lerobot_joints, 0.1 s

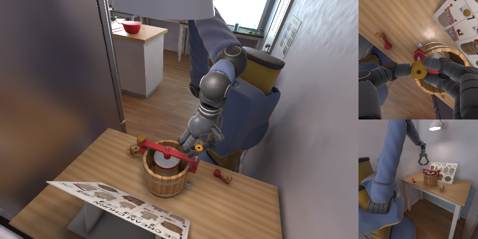R joints 160 -8 -115 91 -42 67 -144, 513 304 267, 0 -1 -100, 98 -19 0, 20, tips 0 -24 158, 15 18 160, -15 20 160. Torso joints 320. Base. Camera 810 577 738, -44 -62 -65, -85 52 8
{"j1.pos": 160.0, "j2.pos": -8.5, "j3.pos": -114.8, "j4.pos": 91.4, "j5.pos": -41.7, "j6.pos": 67.4, "j7.pos": -143.8, "grip.pos": 13, "thumb_x.pos": 0.0, "thumb_y.pos": -23.6, "thumb_z.pos": 158.2, "index_x.pos": 15.2, "index_y.pos": 17.8, "index_z.pos": 159.5, "middle_x.pos": -15.2, "middle_y.pos": 20.4, "middle_z.pos": 159.8, "t1.pos": 320.3, "forward.pos": 0.0, "left.pos": 0.0, "turn_left.pos": 0.0}

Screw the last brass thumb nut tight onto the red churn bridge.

{"j1.pos": 159.9, "j2.pos": -8.4, "j3.pos": -114.8, "j4.pos": 91.4, "j5.pos": -41.7, "j6.pos": 67.3, "j7.pos": -143.7, "grip.pos": 4, "thumb_x.pos": 0.0, "thumb_y.pos": -14.6, "thumb_z.pos": 154.2, "index_x.pos": 15.2, "index_y.pos": 10.8, "index_z.pos": 156.6, "middle_x.pos": -15.2, "middle_y.pos": 11.4, "middle_z.pos": 155.8, "t1.pos": 320.3, "forward.pos": -0.1, "left.pos": 0.0, "turn_left.pos": 0.0}
